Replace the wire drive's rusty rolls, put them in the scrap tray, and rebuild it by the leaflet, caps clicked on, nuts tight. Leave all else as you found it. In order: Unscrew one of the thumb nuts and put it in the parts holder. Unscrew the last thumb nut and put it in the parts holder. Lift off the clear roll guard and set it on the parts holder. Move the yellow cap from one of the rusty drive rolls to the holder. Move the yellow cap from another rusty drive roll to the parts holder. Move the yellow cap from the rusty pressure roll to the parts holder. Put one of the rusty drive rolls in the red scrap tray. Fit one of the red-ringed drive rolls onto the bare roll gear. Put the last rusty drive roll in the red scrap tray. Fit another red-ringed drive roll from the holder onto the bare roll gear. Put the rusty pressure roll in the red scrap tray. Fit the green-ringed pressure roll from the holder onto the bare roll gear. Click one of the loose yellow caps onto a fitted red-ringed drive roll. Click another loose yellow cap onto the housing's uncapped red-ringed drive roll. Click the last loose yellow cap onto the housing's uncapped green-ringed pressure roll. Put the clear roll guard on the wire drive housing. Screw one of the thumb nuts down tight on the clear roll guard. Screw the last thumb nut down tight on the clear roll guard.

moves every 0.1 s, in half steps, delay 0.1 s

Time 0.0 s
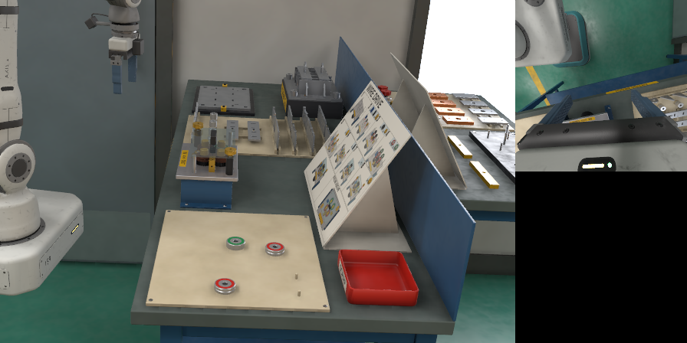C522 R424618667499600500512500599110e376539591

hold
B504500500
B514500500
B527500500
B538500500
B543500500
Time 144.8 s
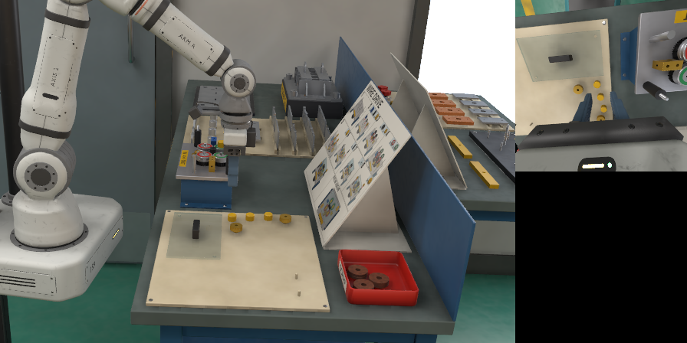C522 R496650592500600501497499600033e417540584

R502560490
R499540496
R500522500
hold
R500502500
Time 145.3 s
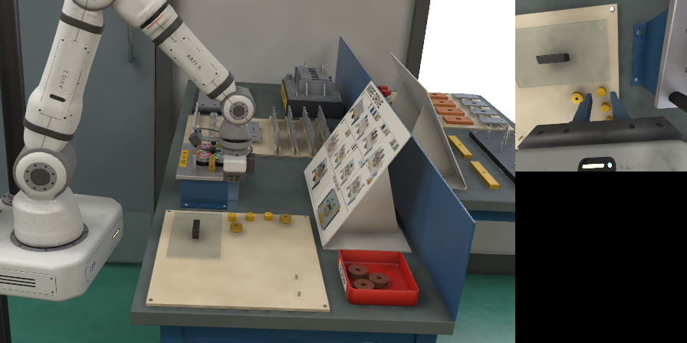C522 R496661590500600500497500600033e426542584

hold
hold
R500508500
R501516501
R501528501
R501532501
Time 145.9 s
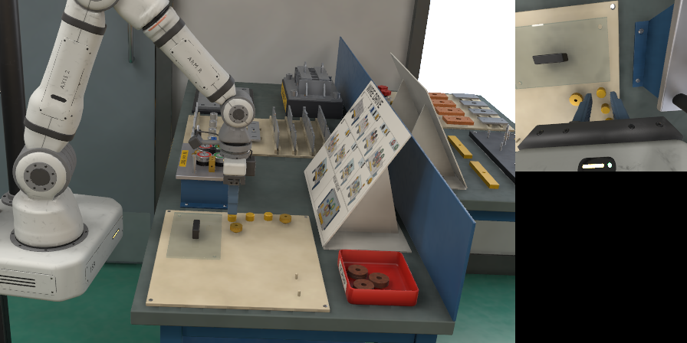C522 R496663590500600500497500600033e427543584

R500528500
R500518500
R500510500
hold
hold
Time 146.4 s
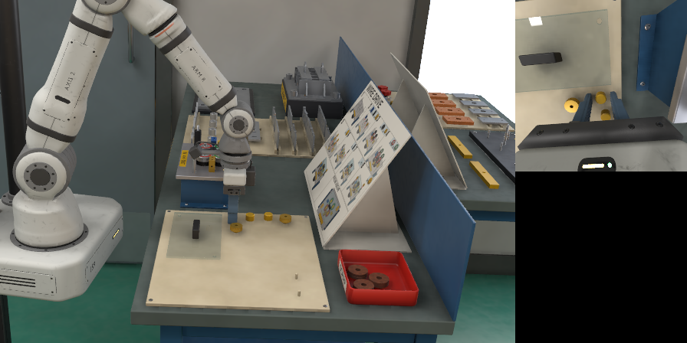C522 R496669591500600500497500600033e431544585

R500498500500500500467
hold
hold
hold
hold
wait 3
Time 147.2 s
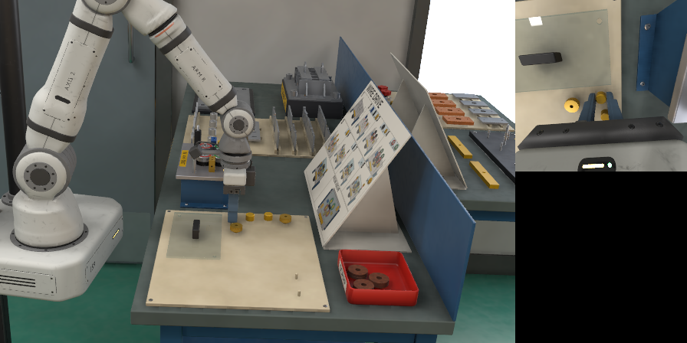C522 R496669591500600500497500600020e431544585

hold
hold
R500488500
R499470501
R497442506
R494418511
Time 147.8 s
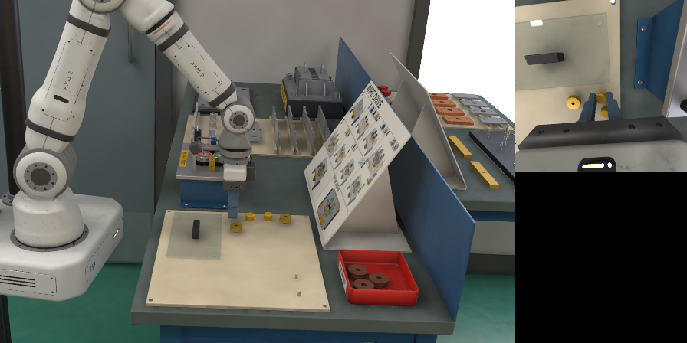C522 R496665591500600500497500600019e429544585

R491400525
R485396542
R479406565
R470420581
R465442597
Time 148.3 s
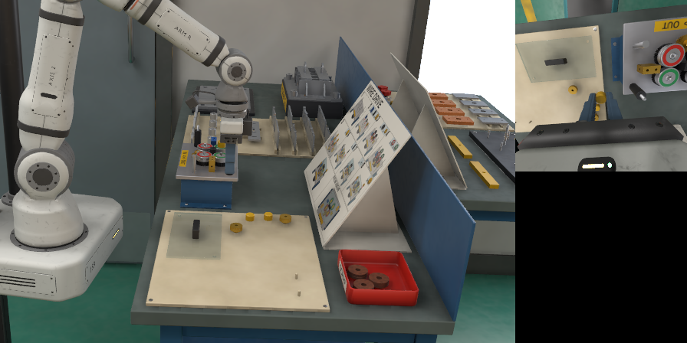C522 R493641601501600500497500600019e414540585

R462460605
R461480612
R461492615
R459500614
R461504609
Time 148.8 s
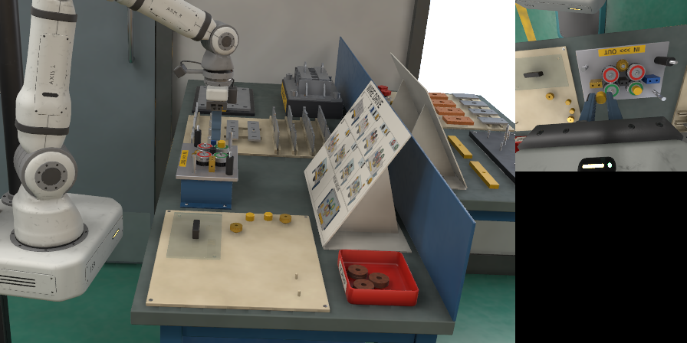C522 R483634628500600499497501600019e408539587

R468518591
R476532567
R488542539
R493538518
R497524506
